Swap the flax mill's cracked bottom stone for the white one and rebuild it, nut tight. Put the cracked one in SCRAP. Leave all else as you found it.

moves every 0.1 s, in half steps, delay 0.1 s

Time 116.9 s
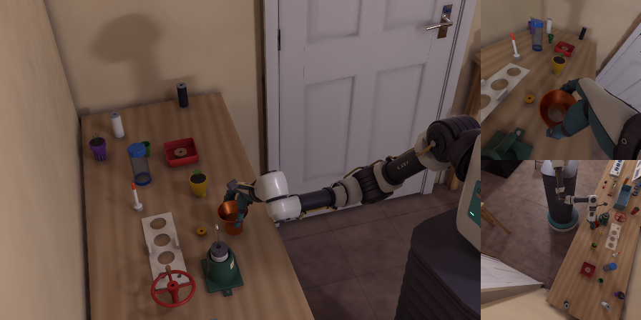C540 R479787538463592489471500596081t515499625i523598625m506591625r491541557l479540552e578768543

R495386474500472500500
R492392464500470500500r500502499l500501499
R490394453500468500500
R489400442500466500500
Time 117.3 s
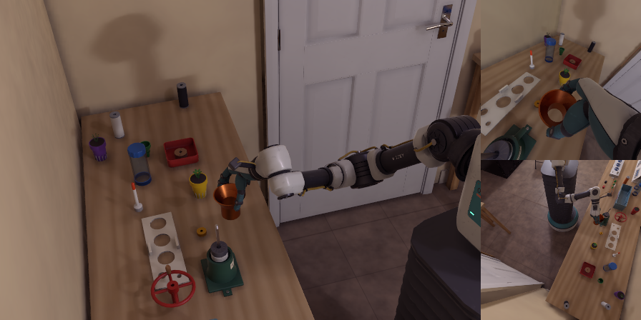C540 R478766532465592482453500588081t515499625i523598625m506591625r490542556l478542551e570760547

R485406431500464500500
R482416421500464500500
R479426414500468500500
R480442407500472500500
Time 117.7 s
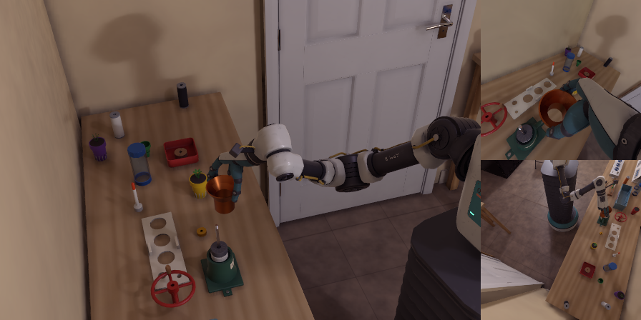C540 R475750520471592475435500576081t515499625i523598625m506591625r490543556l478542551e561759538

R479466402500476500500
R485504421500482500500
R494544458
R502574494
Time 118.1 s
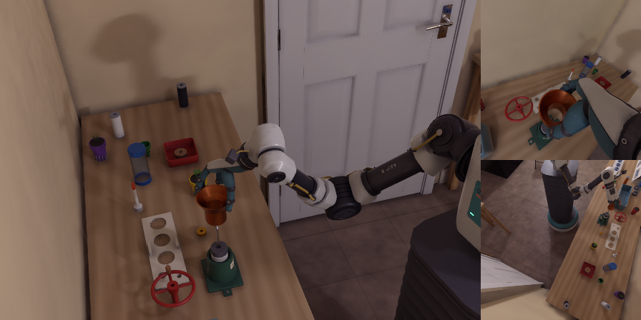C540 R470745500476592470422500563081t515499625i524598625m506591625r490543556l478542551e555761514

R504586505
R503576502
R502560497
R504538495
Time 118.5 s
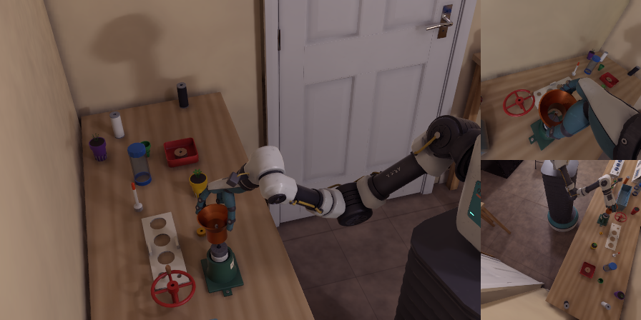C540 R470762501476592470422500563081t515499625i523598625m506591625r490543556l478542551e563768517

R502516497
hold
hold
hold
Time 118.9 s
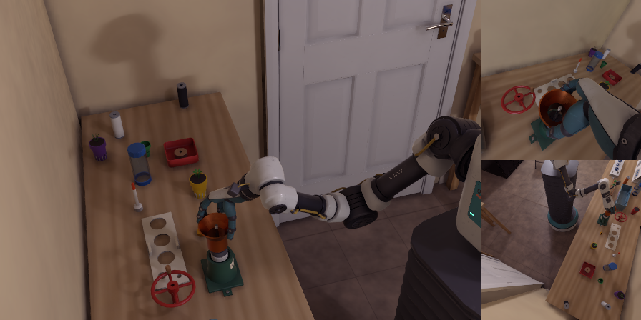C540 R470766501476592470422500563081t515499625i523598625m506591625r490543556l478542551e564769518

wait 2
R504494498
R506494499
R506494499
hold
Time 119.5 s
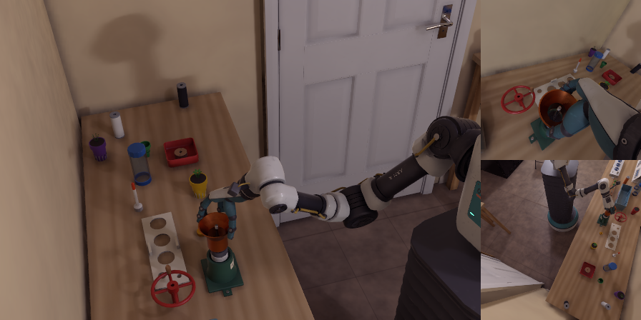C540 R470766501476592470422500563081t515499625i523598625m506591625r490543556l478542551e564769518

hold
R504502498
R504508495
R504512495
R504510498
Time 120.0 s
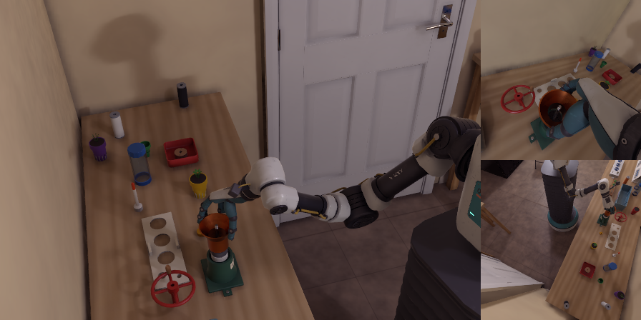C540 R470767501476592470422500563081t515499625i523598625m506591625r490543556l478542551e565770517

R504510501
R503510500
hold
hold
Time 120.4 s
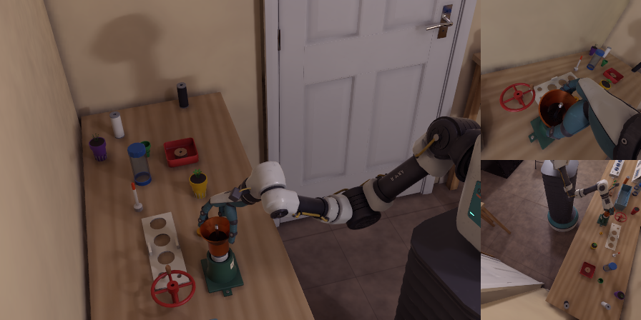C540 R470770500476592470422500563081t515499625i523598625m506591625r490543556l478542551e567771518

hold
R503510500
R503526500
R503534500
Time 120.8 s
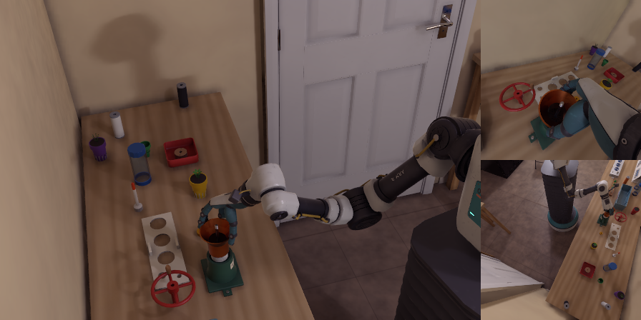C540 R470773501476592470422500563081t515499625i523598625m506591625r490543556l478542551e568772518

R503524500
R504512498
R504502498
hold
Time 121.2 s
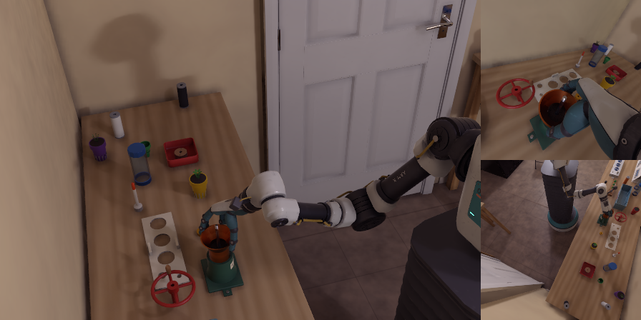C540 R471777501476592470422500563081t515499625i524598625m506591625r490543556l478542551e570773518

hold
Rt501509501i500495501m500495500
Rt500499500i500499500m500499500
Rt500498500i500502500m500502500
Rt500496500i500504500m500504500
Rt500491499i500506499m500515500r500499502l500499501
R501494498t500491498i500506499m500515500r500497503l501497503
R503484500t500494498i500503499m500510499r500498506l500499504
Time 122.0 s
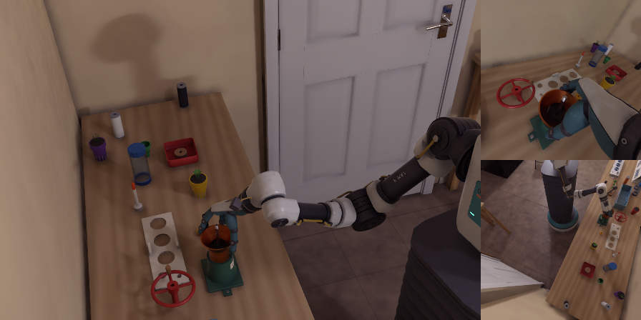C540 R471777500476592470422500563096t515491624i524604625m506601626r490542557l478541551e570773518

R503472500t500499500m500502500r500499504l500499503
R503460500l500499506
R496454495502498501500r500500502
R471454478504492498500r500500502
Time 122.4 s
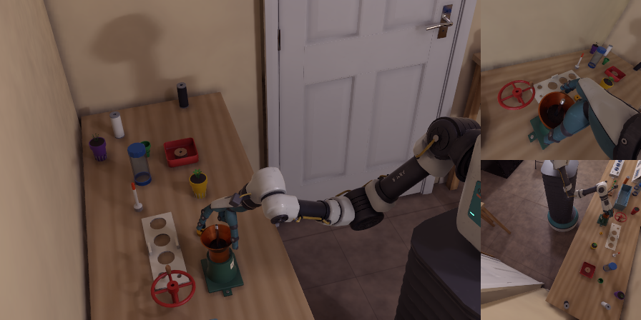C540 R470772501476592470422500563096t515488623i524606624m506606626r490541561l478539557e567771517

R440464460508486496500r500500502
R416480445512478494500r500500502
R410502440515474494500r500500502
R413518439515472494500r500500502
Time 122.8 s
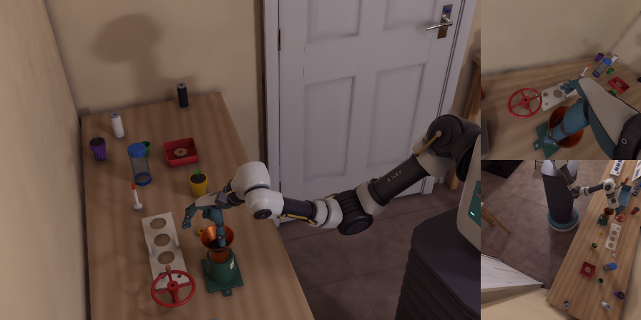C540 R458767493482595473415499553096t516488623i524606624m506606626r490541564l478539559e554761503

R419530444515474494500
R439540454512480494500
R461544466508486496500
R483534480
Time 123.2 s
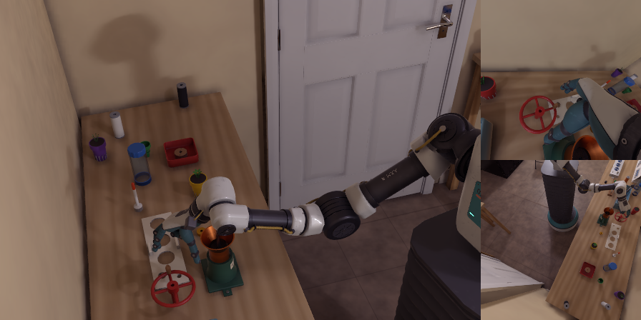C540 R443774482492598480408500538096t516488623i524606624m506606626r490541566l478539559e546750492

R496514492502498501500
hold
hold
hold
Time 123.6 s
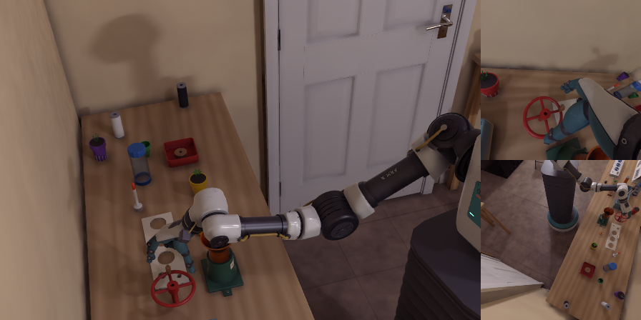C540 R441777481492598481407500537096t516488623i524606624m506606626r490541566l478539559e546749491

hold
hold
R502498501
hold
hold
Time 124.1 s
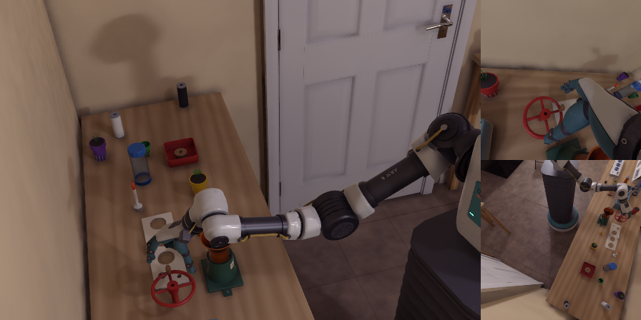C540 R441778481492598481407500537096t516488623i524606624m506606626r490541566l478539559e546749491

hold
R502502494499502502500t499510502i500492502m500494500
R501508488499504502500t499516501i500483501m500488499
R502514484500506500500t500515501m500489500
R502514484502508501500t500510500i500489500m500488500
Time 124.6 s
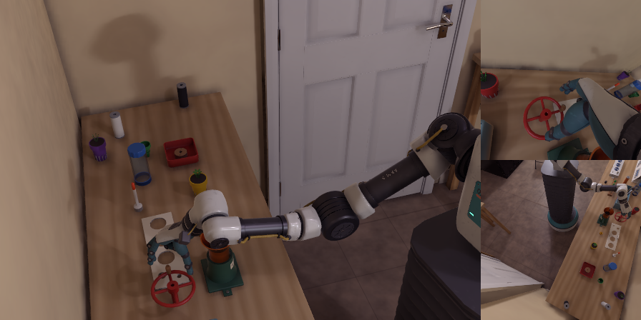C540 R441779480492598480407500538088t515496625i524598626m506600625r490541566l478539559e546750491

R502516487502510501500t500511500i500488500m500488500
R502516491500508500500t500513500i500487500m500488500
R502516494500506500500t500512500i500489500m500488500
R502518497500504500500t500503500i500495500m500493500
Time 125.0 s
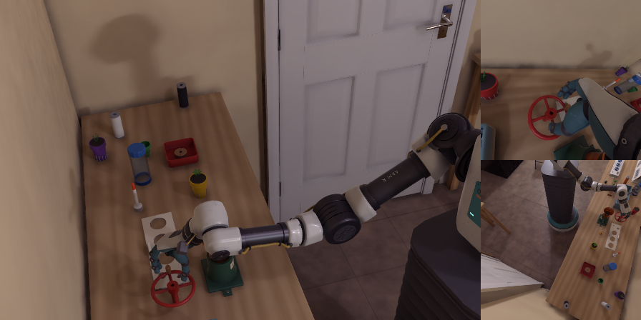C540 R440783478490598481410500544053t515513625i524578625m506584625r490541566l478539559e546749488

R502518497t500502500i500498500m500495500
R503518500t500499500i500499500m500499500
R503518500t500506499i500496499m500497499r500500499l501501499
R503518500t500502500i500498500m500498500r500500501l501500500
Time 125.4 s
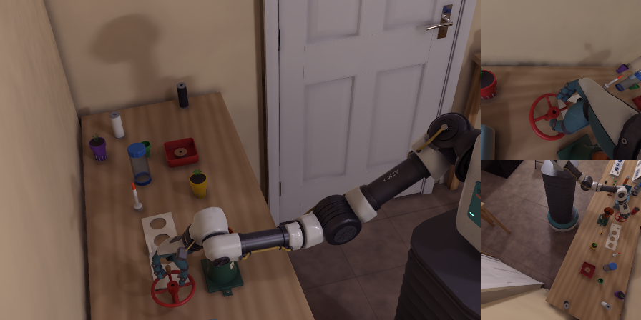C540 R440788477490598481411500545045t515516625i524575625m506578625r490541566l478539559e547750488

R503518500t501508499i500496500m500495499r500500499l501500499
R503518500t500499500i500502500m500499500r500500501l500500501
R503518500
R504516498i500503500
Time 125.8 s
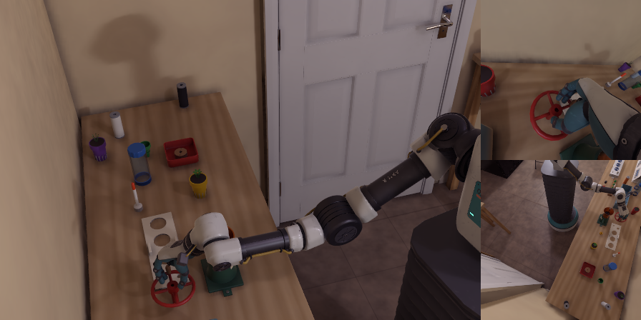C540 R440793477490598481411500545038t515521624i524573625m506574625r490540566l479539559e547750487

hold
hold
R503496500
hold
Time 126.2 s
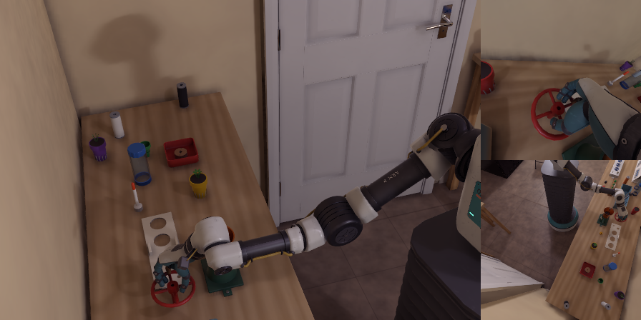C540 R440795477490598481411500545042t515518624i524575625m506575625r490541566l479539560e547750487

hold
Rt500505500i500496500m500496500
R501494498
Rt500505500i500495500m500496500
R503496500t500504500i500496500m500496500
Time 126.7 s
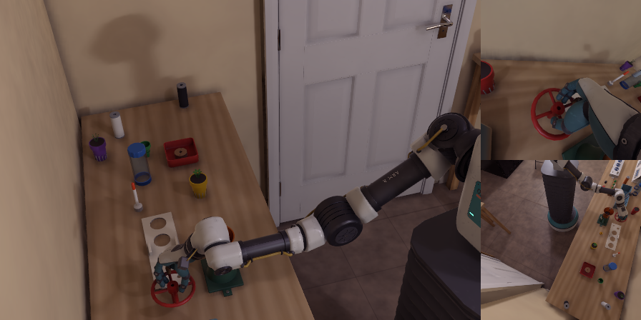C540 R440795477490598481411500545035t515522624i524572625m506571625r490541566l479539560e547750487

Rt500504500i500496500m500496500
Rt500504500i500496500m500496500
Rt500504500i500496500m500496500
Rt500504500i500496500m500496500
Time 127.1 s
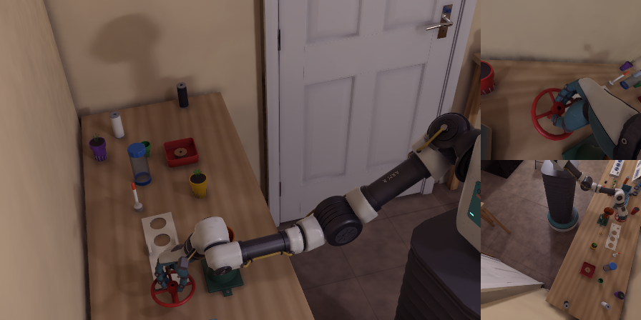C540 R440795477490598481411500545026t515526624i524567625m506567625r490541566l479539560e547750487

Rt500499500i500495500m500501500
Rt500507498i499498499m500498499r500500499l500500499
Rt501515496i499495498m500495498r500500497l500500497
Rt502519495i499494498m500493498l501500497
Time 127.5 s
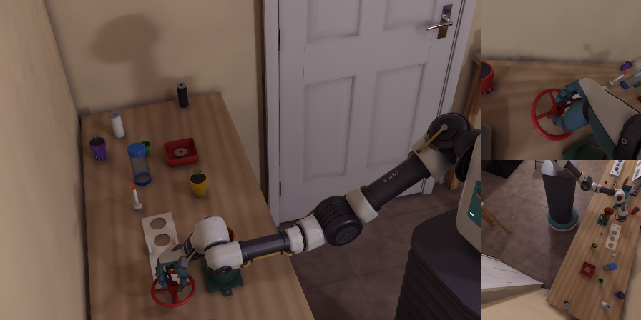C540 R440795477490598481411500545024t515527624i524565625m506566625r490541566l479539559e547750487

Rt502514496i499494498m500494498r500500497
Rt501513497i499493498r500500497l501501497
Rt501512497m499493498
R503484500r500500497
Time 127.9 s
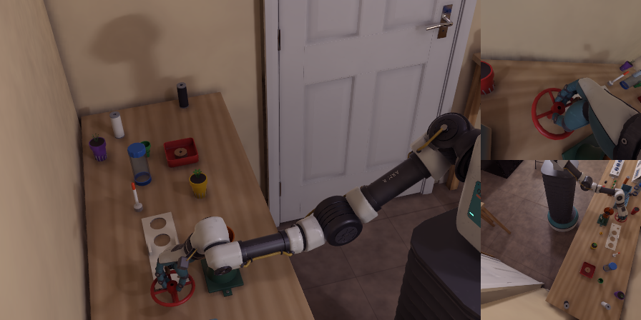C540 R440795477490598481411500545023t515529624i524565625m507566625r490540562l479540556e547750487

R503466500r500500497l500500498
R504440501t501514496l500500498
R509416502500502500500r500501497l500500498
R515400506t501516496i499492498m500492497l500501498
